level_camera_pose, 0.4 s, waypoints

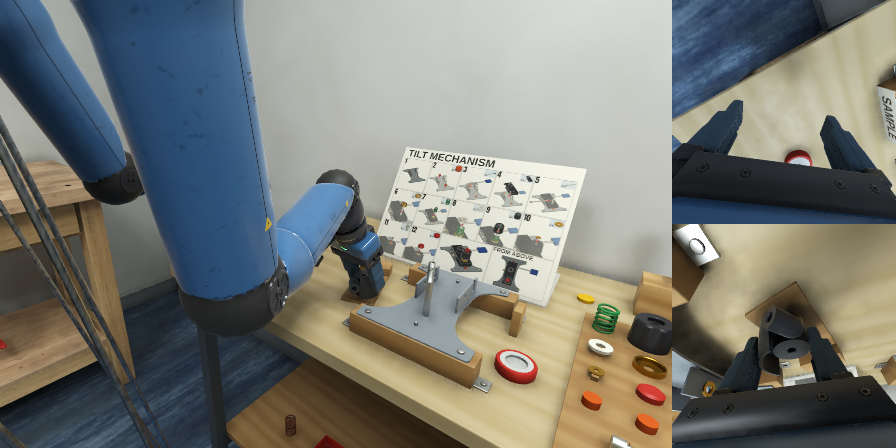R 72 365 679, 30 91 30, -70 0 71, 55. L -225 309 935, 6 99 10, 97 -8 25, 94. Base. Camera 407, 1 34 94, 100 -2 0
R518591420530591530430500571055 L444577484506599510597492525094 B500500500

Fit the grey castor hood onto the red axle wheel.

R516580422527591531425500566045
